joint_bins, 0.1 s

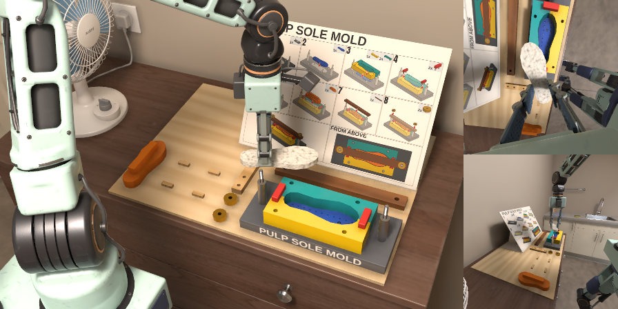R joints -30 22 -62 114 24 58 25, 412 -147 190, -1 2 -100, -93 -37 0, 36. Torso joints 412. Base. Camera -317 -475 896, 65 36 -67, 42 -90 -8

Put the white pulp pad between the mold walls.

142 138 129 122 137 130 134 59 128 128 128 128
